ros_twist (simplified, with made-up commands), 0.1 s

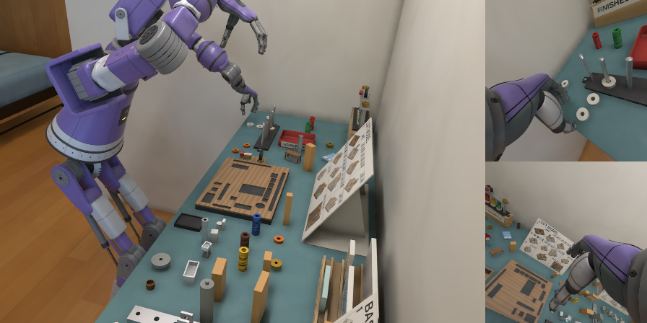R 462 -26 1304, 0 0 -100, 100 0 0, 96, tips 15 -12 123, 21 106 124, 4 106 125, -13 107 122. L 349 583 873, 0 0 -100, -56 -83 0, 45, tips 15 -17 124, 23 -77 125, 6 -77 125, -10 -40 66. Base. Camera 759 -1151 1552, -21 86 -47, 96 27 6

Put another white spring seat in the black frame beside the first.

right_twist: {linear: {x: 0.000, y: 0.000, z: 0.000}, angular: {x: 0.00, y: 0.00, z: 0.00}}
right_gripper: {position: 0.096}
right_thumb: {thumb_x: 0.000, thumb_y: 0.000, thumb_z: 0.000}
right_index: {index_x: 0.000, index_y: 0.000, index_z: 0.000}
right_middle: {middle_x: 0.000, middle_y: 0.000, middle_z: 0.000}
right_ring: {ring_x: 0.000, ring_y: 0.000, ring_z: 0.000}
left_twist: {linear: {x: 0.018, y: 0.006, z: -0.012}, angular: {x: -0.01, y: -0.02, z: 0.22}}
left_gripper: {position: 0.045}
left_thumb: {thumb_x: 0.000, thumb_y: 0.000, thumb_z: 0.000}
left_index: {index_x: 0.000, index_y: 0.000, index_z: 0.000}
left_middle: {middle_x: 0.000, middle_y: 0.000, middle_z: 0.000}
left_ring: {ring_x: 0.000, ring_y: 0.000, ring_z: 0.000}
cmd_vel: {linear: {x: 0.000, y: 0.000}, angular: {z: 0.00}}
